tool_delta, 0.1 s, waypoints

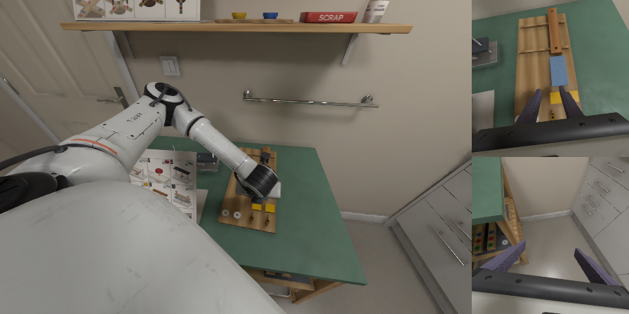R 483 587 -81, 38 71 60, 85 0 -53, 128. L 75 513 356, 7 88 47, 99 0 -14, 46. Base. Head 42 42. Camera 1377, 0 67 74, 100 0 0

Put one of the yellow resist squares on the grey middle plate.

R500500500500502500500 L491508506498500504500 B500500500 E500500
